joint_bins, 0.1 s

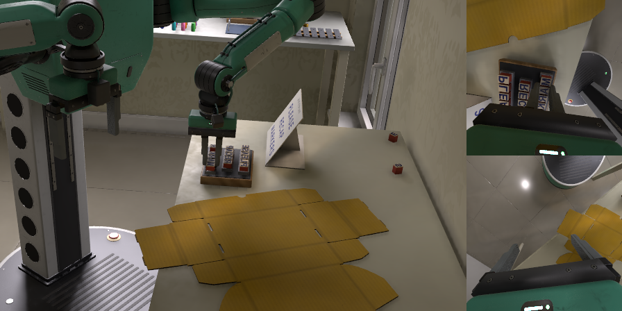R joints 127 69 -109 119 -71 98 -131, 459 -352 274, 0 0 -100, 0 100 0, 110. L joints 100 27 -113 125 85 -69 -140, 415 68 49, 1 -1 -100, -84 -54 0, 19. Torso joints 535. Base. Camera 1194 -988 754, -50 73 -47, 81 58 6

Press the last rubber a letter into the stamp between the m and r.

128 128 128 128 128 128 128 255 128 128 128 128 128 128 128 0 128 128 128 128
